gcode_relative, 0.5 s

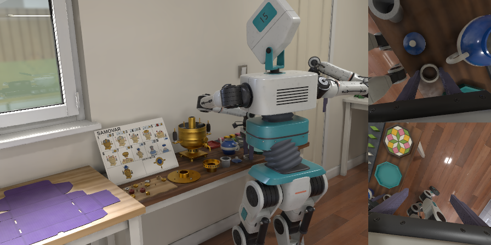R 220 -360 299, 0 0 -100, -85 -53 0, 128. L 377 -49 16, 0 0 -100, 100 -7 0, 57. Base. Camera -1276 957 730, 91 -33 -25, -35 -93 -4

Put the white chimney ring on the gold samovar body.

T2 G91 G1 X14.2 Y23.5 Z85.9 A0.0 B0.0 C0.0 S46.9
